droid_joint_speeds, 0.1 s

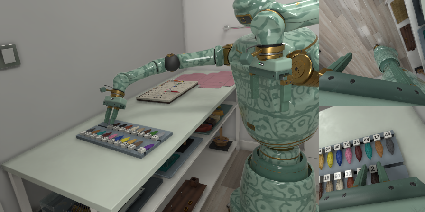R joints 103 28 -100 45 -79 56 -48, 778 -234 53, 45 38 -81, 65 -76 0, 28. L joints 29 129 6 132 164 -98 66, 336 333 250, -4 0 -100, 1 -100 0, 110. Torso joints 192. Base. Camera 769 889 490, -20 -92 -33, -96 25 -10

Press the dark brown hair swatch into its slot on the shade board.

[0.10, 0.33, -0.06, 0.49, -0.09, -0.06, 0.21, 0.68, 0.00, -0.01, -0.01, 0.00, -0.01, 0.00, 0.00, 0.00, 0.000, 0.000, 0.000, 0.00]
